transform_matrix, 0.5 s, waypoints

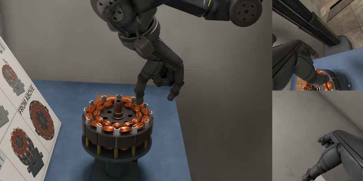R 587 -83 390, 58 81 12, 81 -58 5, 81, tips 13 -10 103, 18 89 104, 3 90 105, -11 90 102, -24 88 86. L 351 301 252, 14 -3 -99, 84 53 10, 33, tips 13 -8 104, 13 -71 105, 5 -36 62, -8 -34 55, -18 -33 50. Base. Camera 363 899 572, 3 -89 -46, -100 -7 6
right matrix: -0.112 0.810 0.576 0.587 -0.067 -0.584 0.809 -0.083 0.992 0.052 0.119 0.390; gripper: 0.081; thumb: 0.013 -0.010 0.103; index: 0.018 0.089 0.104; middle: 0.003 0.090 0.105; ring: -0.011 0.090 0.102; little: -0.024 0.088 0.086
left matrix: -0.518 0.845 0.136 0.351 0.850 0.526 -0.030 0.301 -0.097 0.100 -0.990 0.252; gripper: 0.033; thumb: 0.013 -0.008 0.104; index: 0.013 -0.071 0.105; middle: 0.005 -0.036 0.062; ring: -0.008 -0.034 0.055; little: -0.018 -0.033 0.050
base: 0.000 0.000 0.000

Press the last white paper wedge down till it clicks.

right matrix: -0.110 0.809 0.577 0.587 -0.067 -0.585 0.808 -0.083 0.992 0.051 0.119 0.390
left matrix: -0.807 0.570 0.156 0.353 0.583 0.811 0.055 0.342 -0.095 0.135 -0.986 0.264; thumb: 0.013 -0.007 0.104; middle: 0.005 -0.037 0.062
